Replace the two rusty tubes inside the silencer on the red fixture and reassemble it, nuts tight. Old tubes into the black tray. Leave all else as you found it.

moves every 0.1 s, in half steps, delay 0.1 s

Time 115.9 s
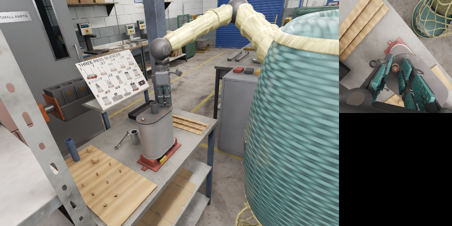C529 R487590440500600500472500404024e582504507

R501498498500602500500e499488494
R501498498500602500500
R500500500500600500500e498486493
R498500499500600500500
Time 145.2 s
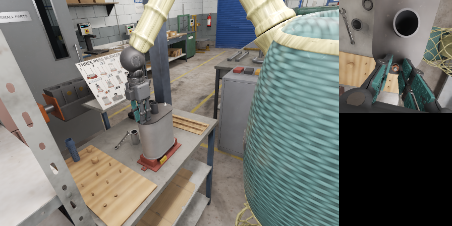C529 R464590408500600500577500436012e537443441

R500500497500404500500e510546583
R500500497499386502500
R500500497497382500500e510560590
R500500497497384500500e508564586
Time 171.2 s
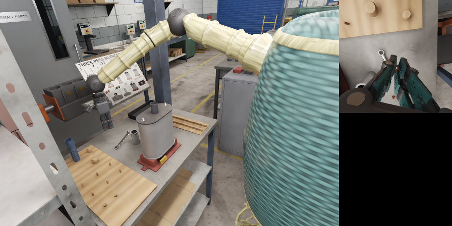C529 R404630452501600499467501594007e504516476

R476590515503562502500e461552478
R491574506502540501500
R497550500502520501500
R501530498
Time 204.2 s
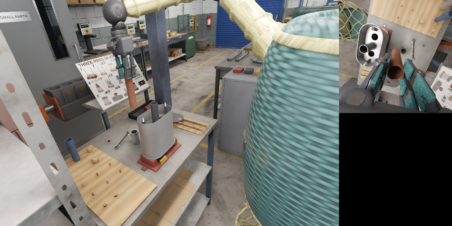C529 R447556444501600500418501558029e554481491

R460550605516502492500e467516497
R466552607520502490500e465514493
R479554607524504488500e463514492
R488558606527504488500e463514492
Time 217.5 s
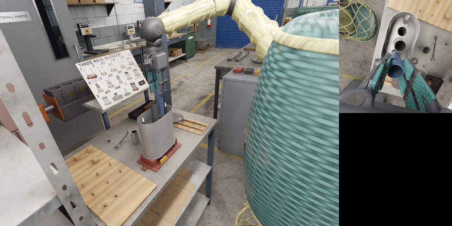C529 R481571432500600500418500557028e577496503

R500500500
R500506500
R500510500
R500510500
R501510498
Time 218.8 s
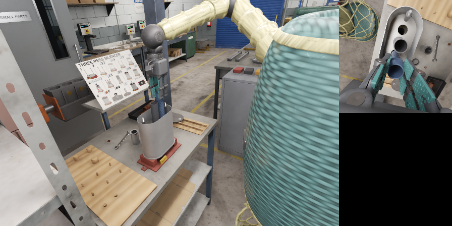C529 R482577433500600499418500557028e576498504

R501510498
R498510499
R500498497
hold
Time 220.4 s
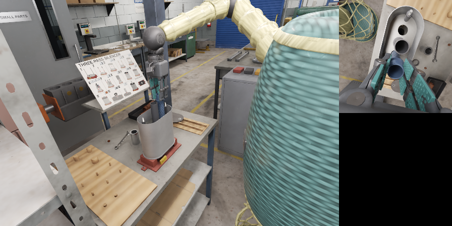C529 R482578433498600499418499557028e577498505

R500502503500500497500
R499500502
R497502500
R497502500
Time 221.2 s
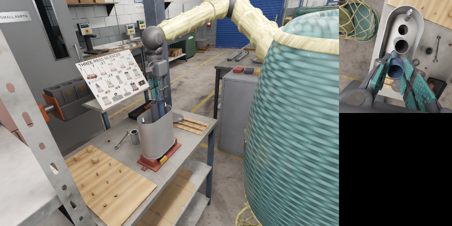C529 R481578433500600499418501557028e576498504

R501502496
hold
R502502497
R504500498
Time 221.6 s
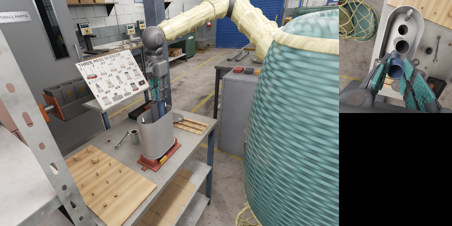C529 R481578433500600500418500557028e575497504

R503502500
R499500502
R497498500
hold
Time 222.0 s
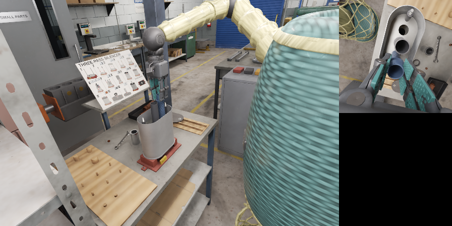C529 R482579433500600499418501557028e576498504

hold
hold
hold
R500502500
R500508500
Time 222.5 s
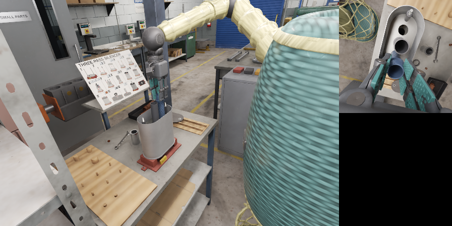C529 R482579433500600499418500557028e576498504

R500510497
R500508497
R501508498
R501510498
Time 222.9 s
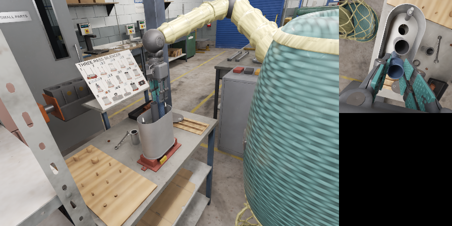C529 R482581433500600499418500557028e575499504

R501510498
R498510499
R498510499
R501508498
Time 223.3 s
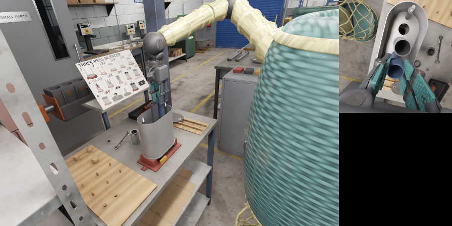C529 R482583433500600499418500557028e575499505

R501508498
R500510500e498510503
R500510500
R501508498
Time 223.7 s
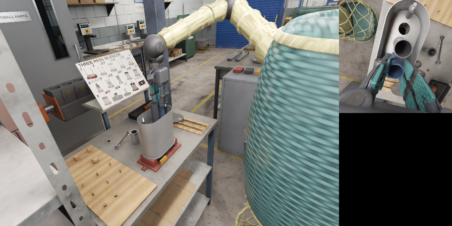C529 R482586433500600499418500557028e574500505

R500508497
R500510497
R498510499
R500510500
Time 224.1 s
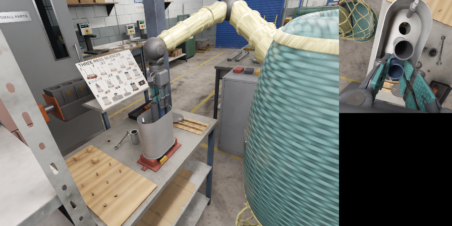C529 R482589433500600499418500557028e573501505

R500508500
R501508498
R501508498
R500510497
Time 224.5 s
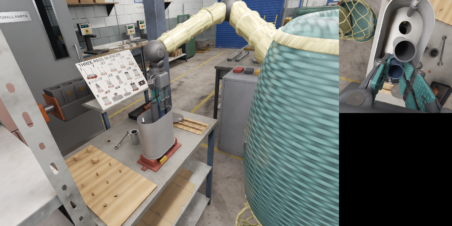C529 R482591433500600499418500557028e573502505

R498510499
R500508500
R500508500
R501508498
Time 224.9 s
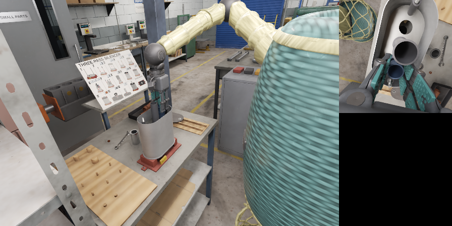C529 R482593433500600499418500557028e572502505

R501510498
R500510497
R498510499
R500510500e498510503
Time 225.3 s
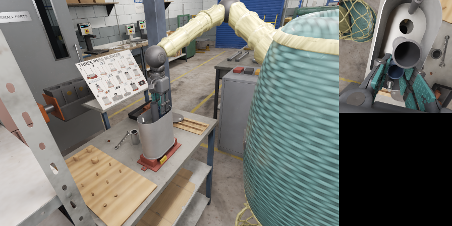C529 R481596433500600499418500557028e571503505

R501508498
R501508498
R500508500
R500510500
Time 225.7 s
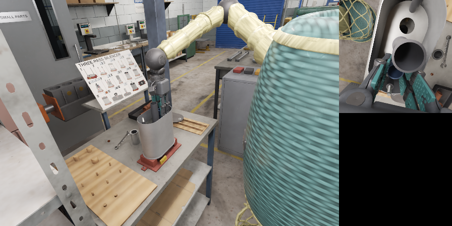C529 R482598433500600499418500557028e571504506

R501510498
R501510498
R498510499
R498508499
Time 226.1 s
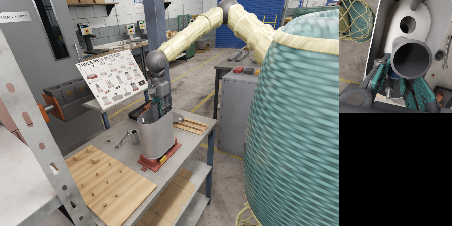C529 R482601433500600499418500557028e570505506

R501508498
R501508498
R500508500
R500508500
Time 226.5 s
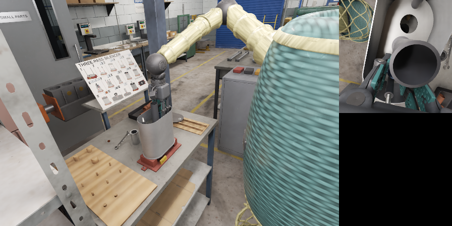C529 R482603433499600499418500557028e569505506

R501498498
hold
hold
hold
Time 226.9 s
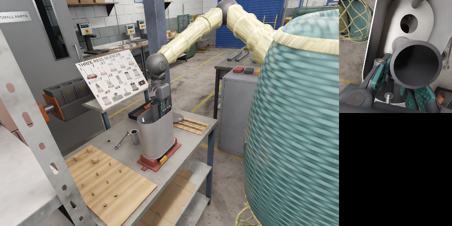C529 R482603433499600499418500557028e569505506

hold
hold
R498500499500500500510
hold
hold
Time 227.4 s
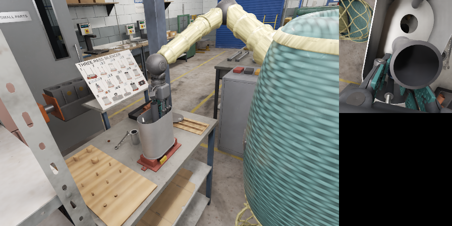C529 R482603433499600499418500557033e569505506

hold
R500490500
R500466500
R501440498
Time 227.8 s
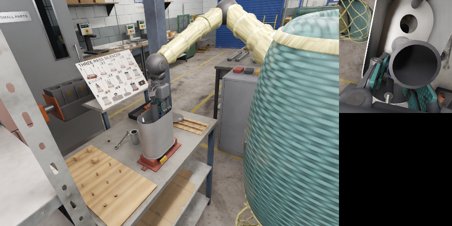C529 R482602433500600499418500557038e570504506

R501416498e526476495
R498404499e526476495
R494410498e516472492
R479424494e495468486
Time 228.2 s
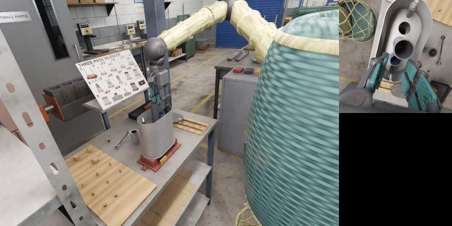C529 R481583433499600499418500557038e575498504

R454442488e464462478
R426458482e436458469
R401474475e409462461
R386484472e394468455
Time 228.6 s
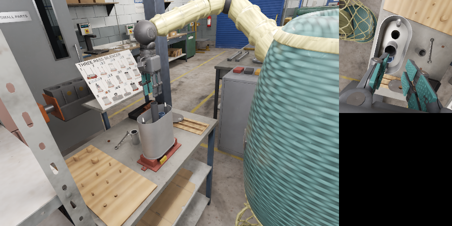C529 R472572431500600499418500557038e568492500

R383494469e392474451
R382500471e393486449
R382506471e396496449
R382510471e398500446
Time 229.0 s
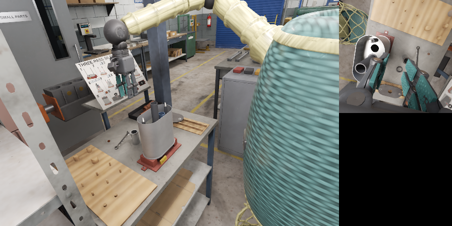C529 R447570425501600499418501557038e544486490

R383514469e401506442
R383516469502502501500e402514441
R382518471e403520439
R383520472e409526438
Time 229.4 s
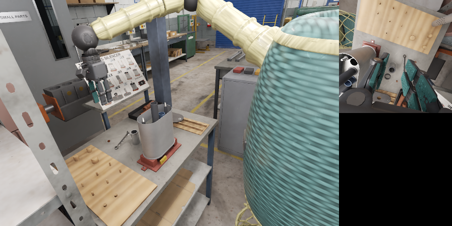C529 R420572419501600499418501557038e521488477

R385522470e411532435
R385524470e413536429
R383528472502500504500e416542426
R385532473e416550422
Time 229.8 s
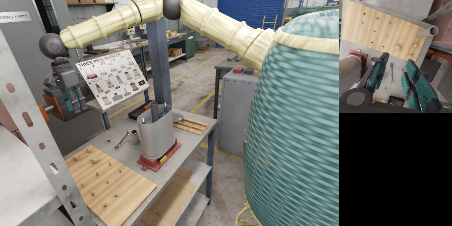C529 R391577412501600499418501557038e496497457

R388536473e420556417
R394540475e424562415
R407546477e433564419
R429550484e448560436
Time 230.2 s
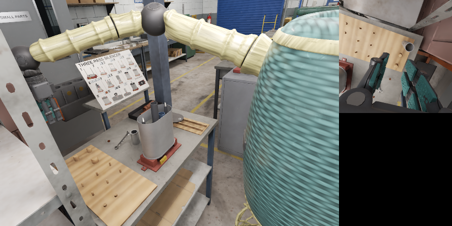C529 R367585406501600500418501557038e478511438

R460550493
R484540501
R498520503
hold
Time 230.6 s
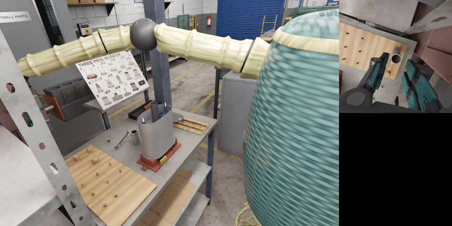C529 R359594404501600500418501557038e474518433

hold
R500500500
hold
hold
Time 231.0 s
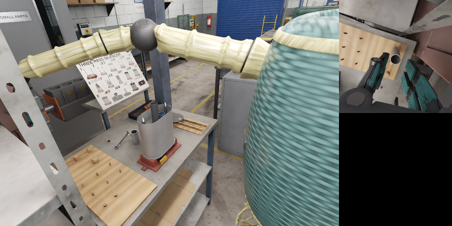C529 R359595404500600500418500557038e474518433

R499500502
hold
hold
hold
R503524500500500500505
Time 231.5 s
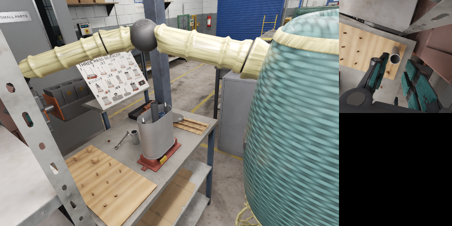C529 R359595405500600500418500557038e474518433

R504548498
R501562498
R498560499e493536502
R501554498
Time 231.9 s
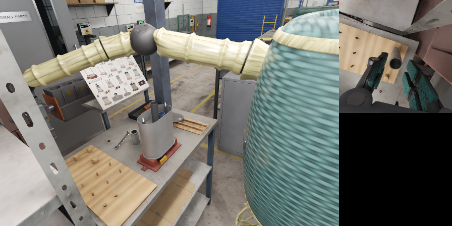C529 R359607404500600500418500557043e473524433

R503544500
R500522500
R500506497
hold
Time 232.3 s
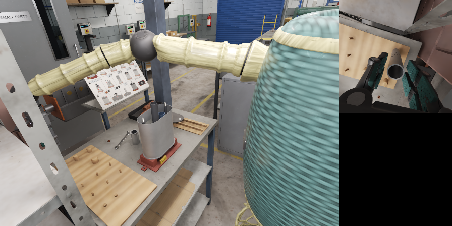C529 R359613405500600500418500557043e472527433

hold
hold
hold
R500500500500498500479
hold
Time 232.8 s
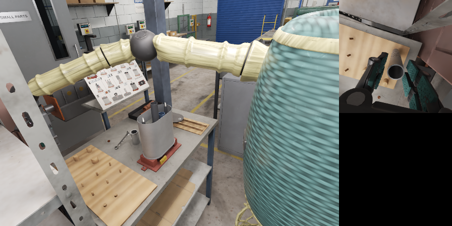C529 R360613404500600500418500557043e472527433

hold
hold
R500484500
R500458500500500500492
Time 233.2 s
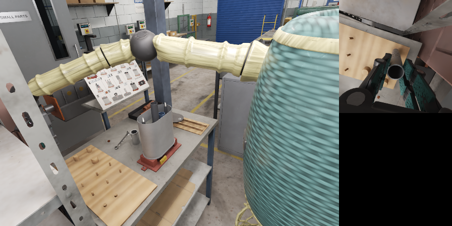C529 R360613404500600500418500557029e473526434

R503434500500504500500
R506418499500506500500e509462504
R519418502500516500500
R542426504500534500500
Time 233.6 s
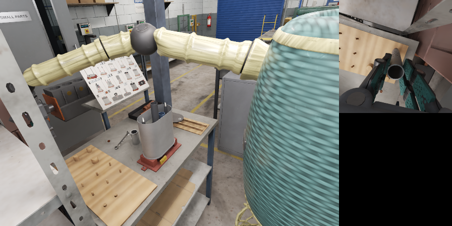C529 R360600404500600500419500559028e474520434

R567428508500552500500
R588426509500568497500e563412560
R600428510500580497500e571408559
R602436512500586497500e575408550
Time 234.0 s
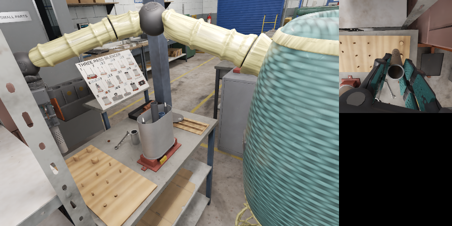C529 R376583406499600501453499588028e489497448

R603440513500588497500e578408539
R604442511500592497500e583408530
R604442511500596497500e584408521
R604444511500598497500e586410512
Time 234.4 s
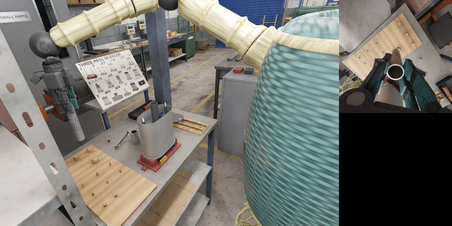C529 R399571409499600500520500598028e507477455

R604446511500600497500e589410505
R607448511500600497500e595410497
R612448512500602497500e600410488
R613450513500602497500e606412480
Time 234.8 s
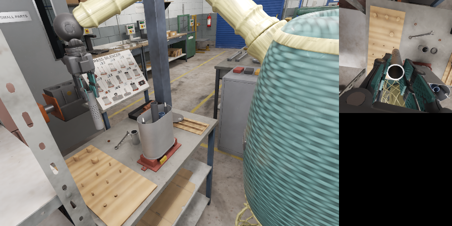C529 R422559411499600500582501557028e529457455

R613452513501598498500e609416472
R616454512502592497500e611422466
R616458512500586497500e613430463
R612466512500578497500e611440463
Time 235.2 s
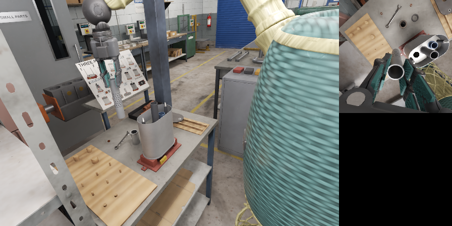C529 R448550414499600500599501488028e554440448

R602478512501564498500e598452464
R577496511501548498500e570468470
R552518507501532498500e536482479
R523542502501516498500e497494488
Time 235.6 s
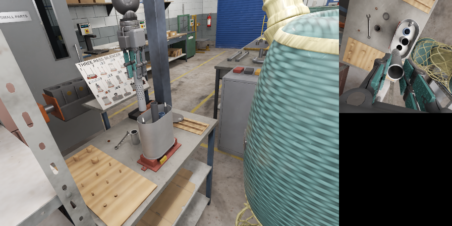C529 R468547416499600500585501447028e570432442

R506556502501506498500e472504494
R500558500e464508498
R501548498e470508500
R501522498e484504501
